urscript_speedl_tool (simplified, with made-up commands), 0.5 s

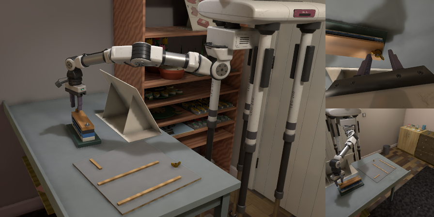R -421 554 1475, -2 100 3, -78 -4 63, 46. Base. Camera 677, 1 35 94, 100 -3 0

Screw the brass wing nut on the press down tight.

speedl(in_tool([0.001, -0.007, 0.009, 0.03, 0.02, -0.61]), a=5)
rq_move(148)
set_base([0.000, 0.000, 0.000])
